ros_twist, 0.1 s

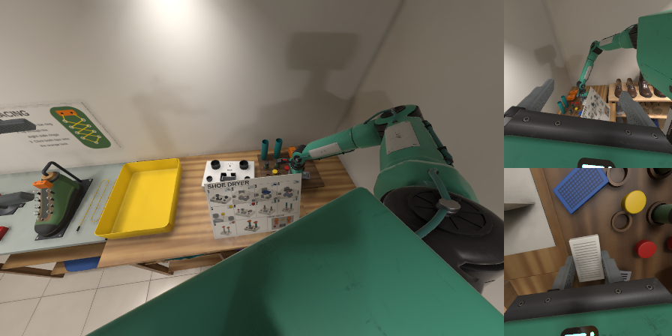R 501 -479 60, 2 6 -100, 94 -35 0, 43. L 430 203 663, -10 -99 -11, -92 13 -37, 110. Base. Head -27 52. Camera 122 -35 856, 55 -28 -79, -46 -89 0

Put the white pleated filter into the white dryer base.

right_twist: {linear: {x: 0.069, y: 0.143, z: 0.104}, angular: {x: 0.00, y: 0.00, z: 0.00}}
right_gripper: {position: 0.041}
left_twist: {linear: {x: 0.000, y: 0.000, z: 0.000}, angular: {x: 0.00, y: 0.00, z: 0.00}}
left_gripper: {position: 0.110}
cmd_vel: {linear: {x: 0.000, y: 0.000}, angular: {z: 0.00}}
head: {pan: 0.00, tilt: 0.00}
